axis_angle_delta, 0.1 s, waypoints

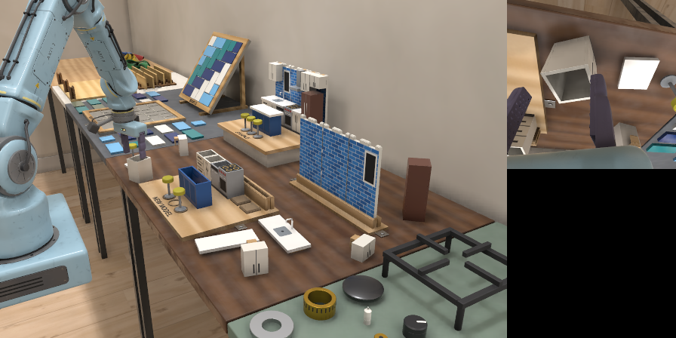R 389 345 96, 0 0 -100, -38 93 0, 63. Base. Camera 88 -997 568, 44 82 -38, 88 -48 -2

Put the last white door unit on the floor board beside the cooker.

position: 0.7 0.5 -0.3; rotation: 0.24 0.05 0.97 0.1
base: 0.0 0.0 0.0
